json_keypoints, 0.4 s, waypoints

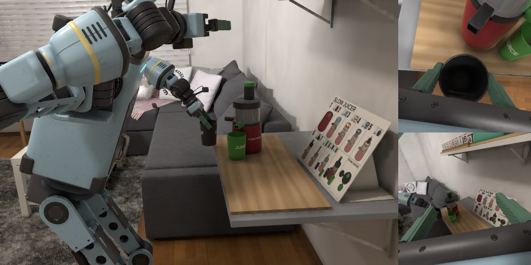R 330 -274 1316, 54 84 -7, 84 -54 8, 110. L 376 484 863, 60 -9 -80, -14 -99 0, 77. Base. Camera 286 -1223 1356, 2 95 -30, 100 -4 -4
{"right": {"points": [264.5, -374.1, 1324.6, 275.3, -238.7, 1311.0, 384.3, -308.8, 1321.5]}, "left": {"points": [304.2, 494.1, 958.5, 369.3, 435.6, 863.1, 382.8, 532.0, 862.8]}, "base": [0.0, 0.0, 0.000]}

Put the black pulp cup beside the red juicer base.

{"right": {"points": [264.5, -374.5, 1324.7, 275.2, -239.1, 1311.2, 384.2, -309.1, 1321.6]}, "left": {"points": [356.5, 495.0, 953.4, 423.1, 442.8, 858.1, 434.1, 528.1, 857.8]}}
